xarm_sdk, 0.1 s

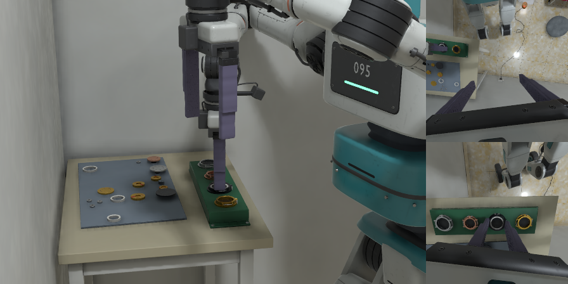R 282 -315 853, 0 0 -100, 42 91 0, 45. L 440 -16 1088, 0 0 -100, 0 100 0, 128. Base. Camera 902 1015 1414, -39 -87 -31, -91 42 -1
right.set_servo_cartesian([281.7, -314.5, 853.0, -179.8, 0.0, 155.0])
right.set_gripper_position(296)
left.set_servo_cartesian([440.3, -15.8, 1088.2, -180.0, 0.0, -179.9])
left.set_gripper_position(850)
base.move(0.0, 0.0, 0.0)

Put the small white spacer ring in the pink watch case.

right.set_servo_cartesian([283.0, -313.9, 861.9, -179.9, 0.1, 154.9])
